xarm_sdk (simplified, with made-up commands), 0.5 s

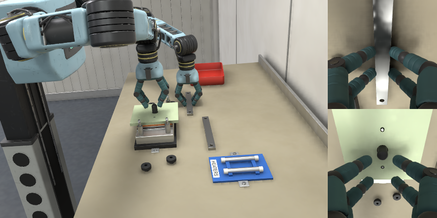R 351 -59 119, 0 0 -100, 100 1 0, 28, tips 18 -22 131, 19 22 131, -19 21 131, -19 -22 131. L 466 156 14, 0 0 -100, 100 1 0, 16, tips 19 16 130, 19 -16 130, -19 -16 130, -19 16 130. Base. Camera 459 -1001 530, -7 90 -42, 99 4 -9
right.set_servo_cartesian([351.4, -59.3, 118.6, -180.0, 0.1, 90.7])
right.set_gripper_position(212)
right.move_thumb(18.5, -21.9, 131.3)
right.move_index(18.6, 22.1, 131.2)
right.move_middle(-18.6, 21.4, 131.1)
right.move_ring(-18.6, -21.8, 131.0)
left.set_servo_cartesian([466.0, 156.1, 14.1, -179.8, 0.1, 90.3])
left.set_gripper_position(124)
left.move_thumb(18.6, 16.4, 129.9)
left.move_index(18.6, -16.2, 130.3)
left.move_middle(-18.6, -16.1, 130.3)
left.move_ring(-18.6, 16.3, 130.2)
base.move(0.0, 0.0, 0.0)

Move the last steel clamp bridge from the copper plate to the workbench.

right.set_servo_cartesian([351.5, -59.2, 118.5, -180.0, 0.1, 90.7])
right.set_gripper_position(213)
right.move_thumb(18.5, -22.1, 131.4)
right.move_index(18.6, 22.2, 130.7)
right.move_middle(-18.6, 22.4, 130.9)
right.move_ring(-18.6, -22.2, 131.1)
left.set_servo_cartesian([466.0, 155.3, 13.6, -179.8, 0.0, 90.3])
left.set_gripper_position(276)
left.move_thumb(18.6, 26.2, 130.3)
left.move_index(18.6, -28.0, 130.9)
left.move_middle(-18.6, -27.6, 131.0)
left.move_ring(-18.6, 27.6, 130.9)
base.move(-0.1, -0.2, 0.0)
